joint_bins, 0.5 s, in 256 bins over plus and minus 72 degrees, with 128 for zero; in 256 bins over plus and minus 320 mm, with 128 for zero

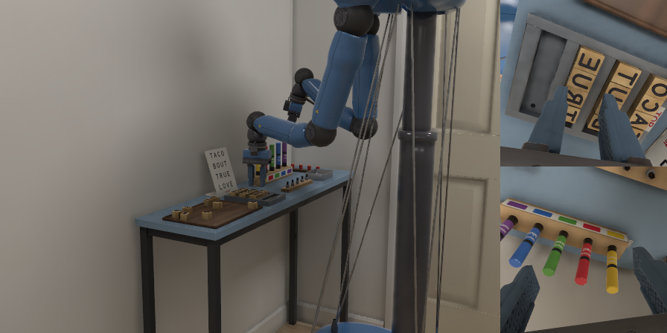R joints 26 -9 138 0 -110 -35, 372 -358 224, 29 -14 -95, -13 97 -18, 94. L joints -38 14 83 0 -97 -58, 431 -55 66, 0 0 -100, 100 -9 0, 33. Torso joints 765. Base. Camera -67 2035 531, 24 -95 -18, -97 -24 0

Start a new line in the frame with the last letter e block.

128 128 128 128 128 128 255 158 126 131 129 127 160 89 128 128 128 128
